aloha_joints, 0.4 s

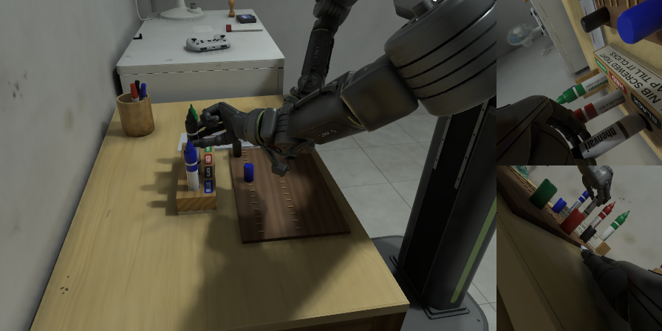R joints 12 55 -74 106 -57 -29 104, 370 -151 707, 35 21 -91, 79 45 41, 25, tips 46 87 63, 22 121 81, 4 129 86, -15 122 82, -34 103 72. L joints 71 37 -120 101 127 45 -125, 561 61 866, 96 1 -27, -3 100 -8, 15, tips 12 -24 104, 20 -52 105, 6 -52 105, -8 -34 53, -18 -33 48. Torso joints 737. Base. Camera 555 682 1195, -13 -83 -54, -99 16 -1
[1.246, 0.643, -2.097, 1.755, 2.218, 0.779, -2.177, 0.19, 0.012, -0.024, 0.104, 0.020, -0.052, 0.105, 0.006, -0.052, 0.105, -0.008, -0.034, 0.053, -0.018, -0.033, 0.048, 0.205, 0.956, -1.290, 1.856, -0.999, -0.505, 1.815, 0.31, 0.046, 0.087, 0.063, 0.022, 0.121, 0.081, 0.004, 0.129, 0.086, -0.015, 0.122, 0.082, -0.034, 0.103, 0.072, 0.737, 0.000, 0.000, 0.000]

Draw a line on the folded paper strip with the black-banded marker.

[1.115, 0.689, -1.921, 1.913, 2.182, 0.927, -1.702, 0.00, 0.014, -0.040, 0.098, 0.018, -0.042, 0.102, 0.005, -0.043, 0.101, -0.008, -0.034, 0.051, -0.017, -0.033, 0.045, 0.209, 0.957, -1.293, 1.857, -0.987, -0.504, 1.806, 0.29, 0.046, 0.087, 0.063, 0.023, 0.120, 0.081, 0.004, 0.126, 0.089, -0.015, 0.121, 0.082, -0.034, 0.103, 0.072, 0.737, 0.000, 0.000, 0.000]
